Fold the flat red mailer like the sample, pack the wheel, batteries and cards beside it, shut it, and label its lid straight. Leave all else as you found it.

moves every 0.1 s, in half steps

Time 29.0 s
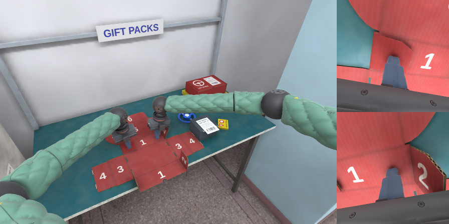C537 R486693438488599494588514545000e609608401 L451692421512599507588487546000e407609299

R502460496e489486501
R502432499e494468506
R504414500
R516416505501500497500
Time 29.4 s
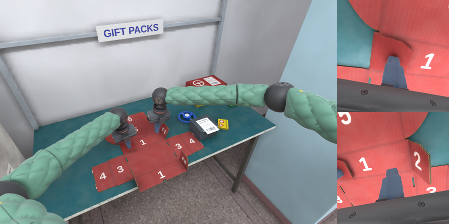C537 R486678438488599494588513545000e612601403 L451692421512599506588487546000e407608299

R531430515502500495500
R554458527504500491500 L503506498
R575484538506500487500e518480508
R576510537506500487500e521490504
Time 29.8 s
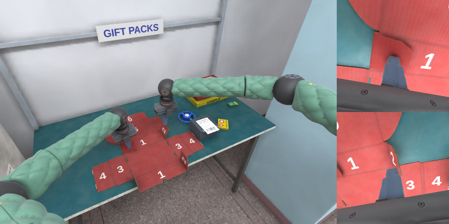C537 R499672445496600498589505546000e619594406 L451692421512599506588487546000e407608299

R562524532506500490500
R534538515503500494500
R505542502
R484528488496500509500
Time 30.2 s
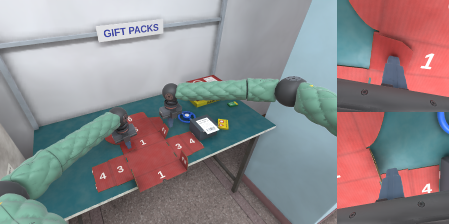C537 R504680448499600499589502546000e622596406 L451692421512599506588487546000e407609299

R470510480490500519500
R462502478491500517500
R456504475494500510500e459520489
R451512470
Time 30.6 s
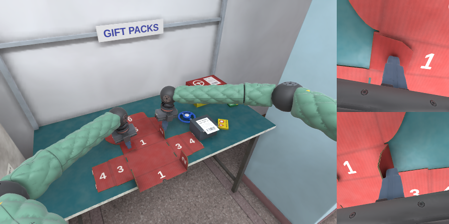C537 R494682443488599493588514545000e620601404 L451692421512599506588487546000e407608299

R457520476
R462532478
R472536484501500502500
R483534487
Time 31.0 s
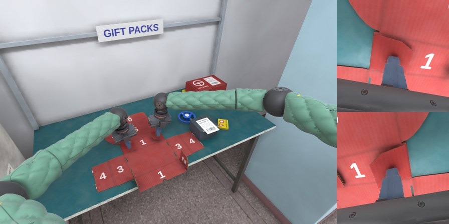C537 R486689439488599493588514545000e611606402 L451692421512599506588487546000e407608299

R494524494
R501512497
R502504499
R502504499
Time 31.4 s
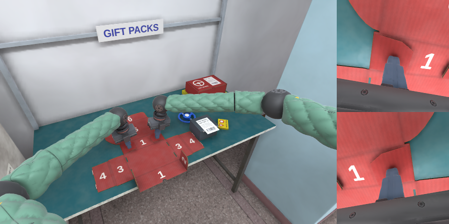C537 R486692438488599494588514545000e610608401 L451692421512599507588487546000e407608299

hold
hold
R493504492 L493506492
R482504485e465506490 L485506486
R471504477 L474506478
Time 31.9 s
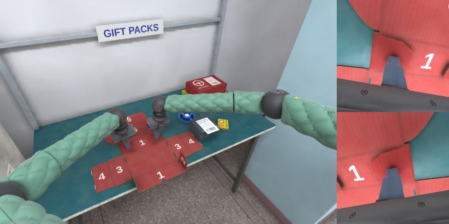C537 R484692438488599494588514545000e608608401 L449692420512599507588487546000e406608297

R466504473 L467506475
R466504473 L466506473
R465504471 L465506474
R466504473 L465506474e495500491
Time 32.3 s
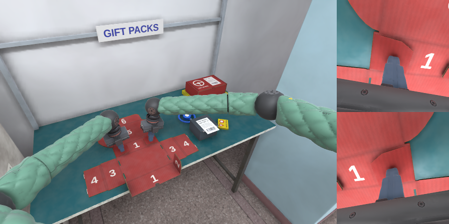C537 R476692433488599494588514545000e602608399 L442692415512599507588486545000e403608292

R466504473 L465506474500500500500
R465504471 L465506474
R466504473e450508480 L466506473
R464504472e447506479 L464506472498500501500
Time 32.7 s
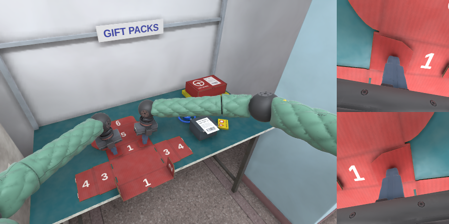C537 R469692428488599494588514545000e595608397 L434692410512599507588486545000e399606286

R466504473 L467506475
R472504475 L471506477
R480500481 L476502482
R496484493 L473480481
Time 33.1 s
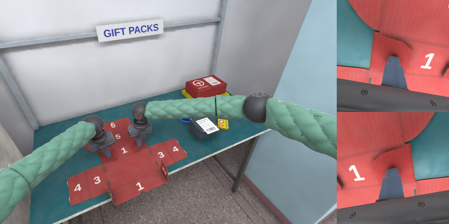C537 R462692423488599494588514545000e589608395 L427692406512599507588486545000e397605281

R516464505 L466454476
R538448515 L446438462499502507500e483468470
R558444525502500499500 L433436443499506514500e479460459
R569458532503496494500 L466440427505518529500
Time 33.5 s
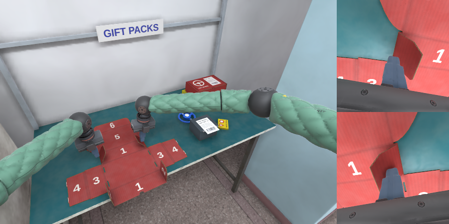C537 R469683427488599494588513545000e598603399 L415681398507600506590491543000e392598271

R568472535504488491500e518480511 L510448421514528545500
R546476529506474490500 L545454422519534549500
R518476520507462492500 L564456430522538547524
R501476513506456494500 L574472435524542546500
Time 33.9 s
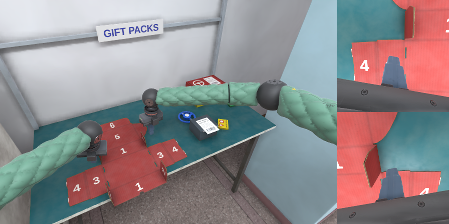C537 R479678433495600497579505561000e602598402 L422671381476594522596519521002e387591254

R496476509504454495500 L578486440523542544500
R496476509502454496500 L586494445524542542500
R498476508503454498500e468488493 L590496447526544543500
R495478503503454498500e466488492 L592498448526544543500
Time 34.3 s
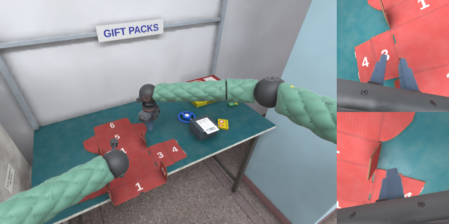C537 R478673435499600499553502585000e599594402 L440669368460576550587548496024e387593245

R493482499503454498540e465494490 L591500446526544543500e505526488
R492492493502454499540e469504490 L585510454529544543500e505530493
R491496489500456500540e471506489 L576520464528542542500
R491500484500454500540 L573532470526542543500
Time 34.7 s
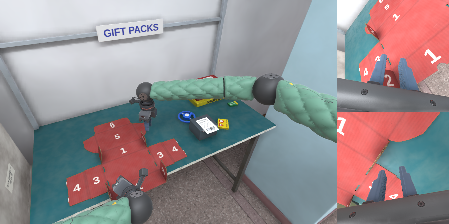C537 R475671434500600500520500598037e596592401 L459672357461549578564576484024e388600242

R490500483500454500540 L569538475526544543500
R490500483500454500535 L569542479526544543500
R490498483500454500500 L568544482529546543500
R490500483500454500500e471504489 L563548497529546543500
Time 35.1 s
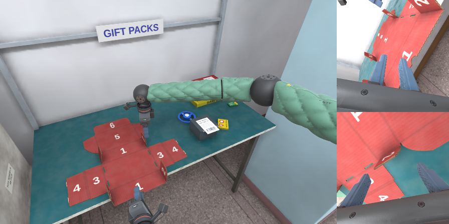C537 R472671431500600500484500599090e594592401 L473681353479521595530594486024e391610243

R491500484500456500500 L554554513526542543500
R493498488500462500500 L541550523522536536500e514530545
R494498490501472502500 L530540524518530527500
R498498492501484502500 L518522515509518516500
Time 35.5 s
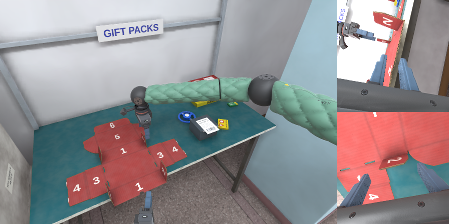C537 R470672428500600500456500590090e592592400 L482692357503501600502600499024e394617250

hold
hold
hold
hold
